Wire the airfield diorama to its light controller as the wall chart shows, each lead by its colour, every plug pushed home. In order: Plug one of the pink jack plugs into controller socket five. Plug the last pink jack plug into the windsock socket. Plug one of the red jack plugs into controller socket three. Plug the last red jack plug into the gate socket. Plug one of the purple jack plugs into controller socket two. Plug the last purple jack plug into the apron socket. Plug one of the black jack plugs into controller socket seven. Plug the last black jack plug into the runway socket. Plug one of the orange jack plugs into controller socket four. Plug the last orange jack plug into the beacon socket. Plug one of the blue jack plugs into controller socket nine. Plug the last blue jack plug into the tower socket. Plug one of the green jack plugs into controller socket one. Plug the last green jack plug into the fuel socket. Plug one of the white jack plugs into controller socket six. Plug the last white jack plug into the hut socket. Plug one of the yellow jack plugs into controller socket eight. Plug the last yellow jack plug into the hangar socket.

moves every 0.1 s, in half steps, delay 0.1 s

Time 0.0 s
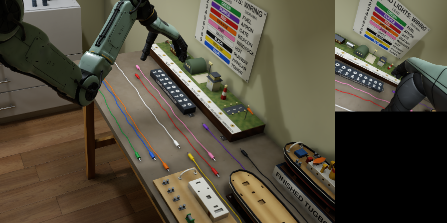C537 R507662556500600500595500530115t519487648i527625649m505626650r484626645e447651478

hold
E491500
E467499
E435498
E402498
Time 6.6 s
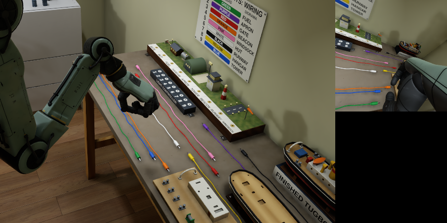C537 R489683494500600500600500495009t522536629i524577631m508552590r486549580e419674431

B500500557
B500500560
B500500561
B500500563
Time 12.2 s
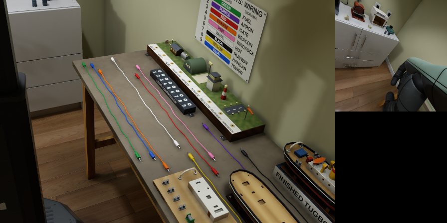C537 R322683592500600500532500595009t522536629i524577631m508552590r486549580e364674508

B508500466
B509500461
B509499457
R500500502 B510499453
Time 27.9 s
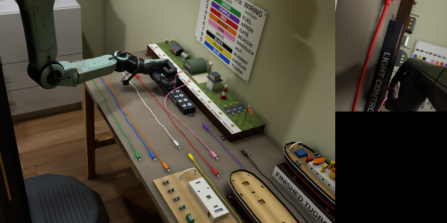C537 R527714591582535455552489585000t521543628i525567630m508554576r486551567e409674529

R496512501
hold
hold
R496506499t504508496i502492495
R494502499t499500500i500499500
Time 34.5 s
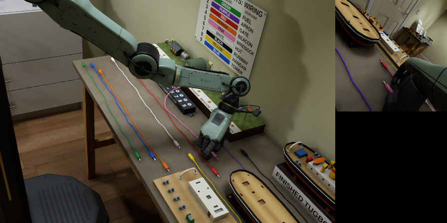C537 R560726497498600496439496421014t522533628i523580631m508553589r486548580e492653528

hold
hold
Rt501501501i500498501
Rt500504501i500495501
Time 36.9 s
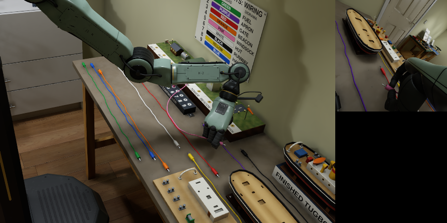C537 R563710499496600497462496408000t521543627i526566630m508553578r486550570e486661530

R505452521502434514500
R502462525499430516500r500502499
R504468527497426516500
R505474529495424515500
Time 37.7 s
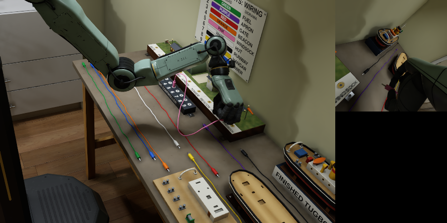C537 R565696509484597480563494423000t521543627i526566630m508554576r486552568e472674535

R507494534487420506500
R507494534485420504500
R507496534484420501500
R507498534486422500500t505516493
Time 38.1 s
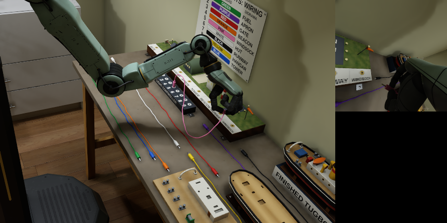C537 R567693517499592460598493483000t521543627i526566630m508554576r486552568e461682533

R507498534486422498500
R507498532487424496500
R507498530489428494500
R507498532491430492500
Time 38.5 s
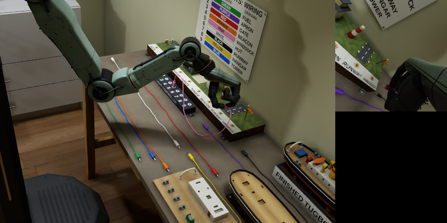C537 R570692523523587456593493535000t521543627i526566630m508554576r486552568e455685531

R505500531493430491500
R505498529493430491500
R505498529496428489500
R507496530498428488500
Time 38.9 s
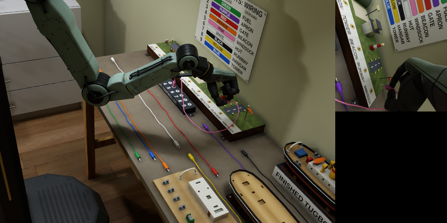C537 R572691531549581469562493578000t521543627i526566630m508554576r486552568e453686526

R508498528500432488500
R506502525500436490500
R507504521501448492500
R504510515503462494500
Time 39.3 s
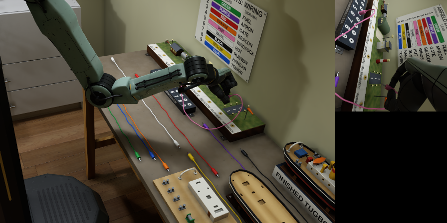C537 R574691539567575497513492599000t521543628i526566630m508554576r486552568e459683521

R500514510502476498500
R501514504500488500500
R500512502
hold
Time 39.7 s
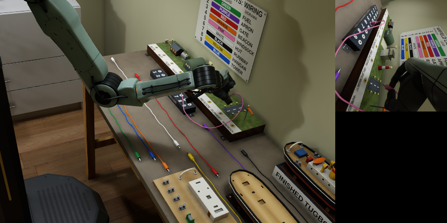C537 R575693542568573512493491599000t521543628i526566630m508554576r486552568e463681519

hold
R510502491501498494500
R517508481503498484500
R525514472504496476500
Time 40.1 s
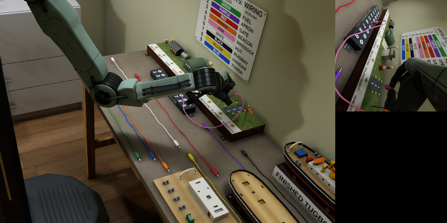C537 R576694541569571512492491599000t521543628i526566630m508554576r486552568e463680519

R532520469505494472500
R534528465503496470500t506515493i503485490
R532538467503496470500
R522540475504498478500
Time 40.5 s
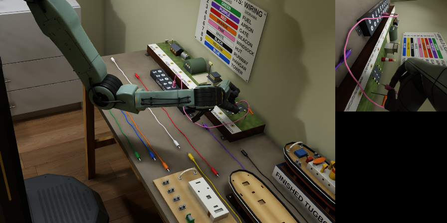C537 R584699534583553517486490599000t522542628i525566630m508554576r486552568e462680515

R512536486502500486500
R505528493
R500518498500500498500
R500508500
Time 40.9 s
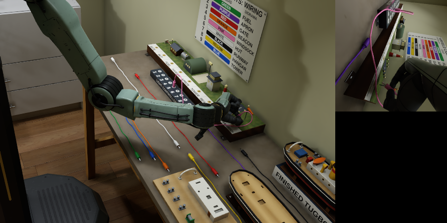C537 R587705531587545519484490598000t524542628i525566630m508554576r486552568e462680514

hold
hold
hold
R500502502490500498500
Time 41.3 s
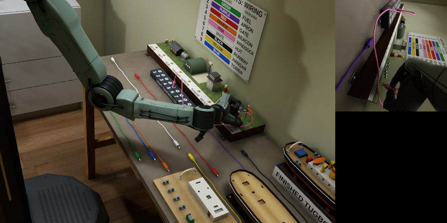C537 R587706531587545519484490598000t524542628i525566630m508554576r486552568e462680514

R498506502472500495500
R498510502470500495500
R500510502
R500510500
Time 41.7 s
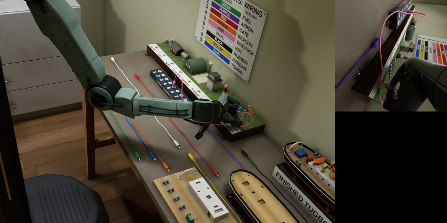C537 R587708531588545512484506598000t524542628i525566630m508554576r486552568e460681515

R500510498500500502500
R500508500
R498504502
R496504499
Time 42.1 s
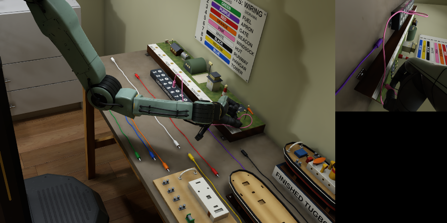C537 R587709530588546512484506598000t524542628i525566630m508554576r486552568e461681516

R495506495
R495508495
R492508497
R490508498
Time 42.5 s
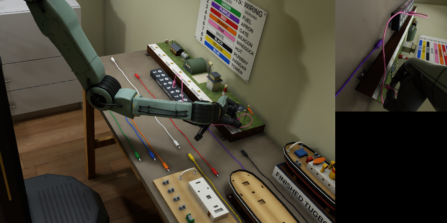C537 R586709530588546512484506598000t524542628i525566630m508554576r486552568e460682515

R488508502
R487508504t503516492
R486508502
R486508500
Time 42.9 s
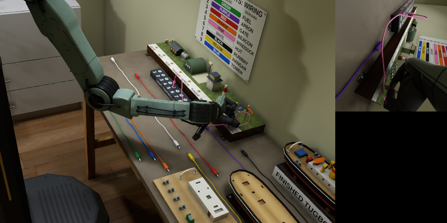C537 R584709530588546512484506598000t523543628i525566630m508554576r486552568e458683516

R486508498500500502500
hold
hold
hold
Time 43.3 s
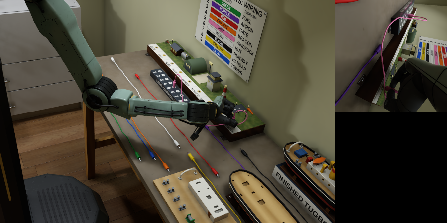C537 R583710530588546511484506598000t523543628i525566631m508554576r486552568e457684516

R496508497
R497512495
R497516495
R495518495499500504500
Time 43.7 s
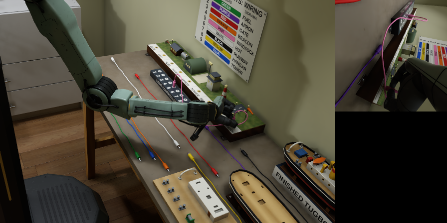C537 R583711530588546512484506598000t523543628i525567631m508554576r486552568e457684516

R497516495
R499516496
R503516496t503515492i504483488
R504518499
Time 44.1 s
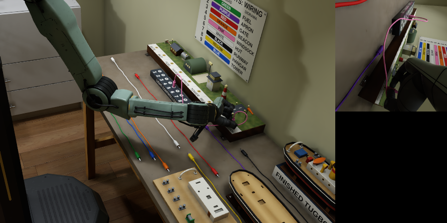C537 R583711530588547512484506598000t523543628i524567631m508554576r486552568e457683516

R504518499
R500518500
R496518499
R494520497
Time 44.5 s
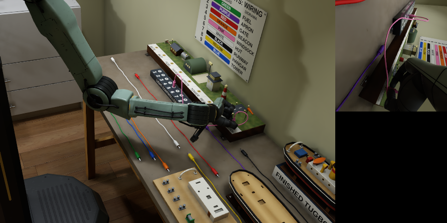C537 R583712530588547512484506598000t522543628i525567630m508554576r486552568e458683516

hold
Rt503517491i504482489
hold
R496518497
hold
R496514497
R498510498
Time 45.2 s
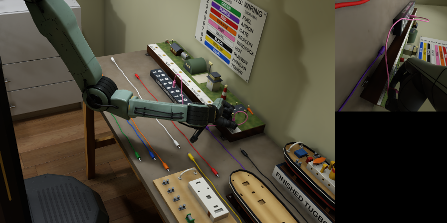C537 R583712530588547512484506598000t520543628i524567631m508554576r486552568e457683516

R498504498
R498500498
R498498498
R496502497
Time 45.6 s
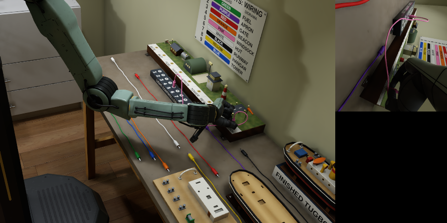C537 R583712530587547512484506598000t520543628i524567631m508554576r486552568e457683516

R494506497
R496510497
R499512496
R501514496
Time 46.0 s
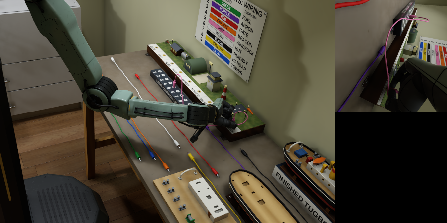C537 R583712530588547512484506598000t520544628i524567631m508554576r486552568e457683516

R502516498
R500518500
R498520500
R496520499
